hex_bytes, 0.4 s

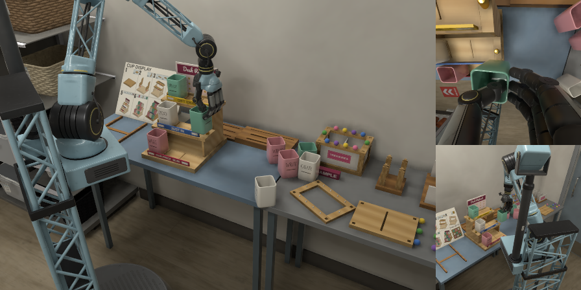R -69 745 1490, -2 100 1, 84 2 -55, 0, tips 0 -13 175, 30 9 177, 0 9 178, -30 7 178. Base. Camera 1020, -2 52 85, 100 3 0

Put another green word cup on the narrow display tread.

81562776580D832BB3FF7800800800800800800800800800800800800800800800
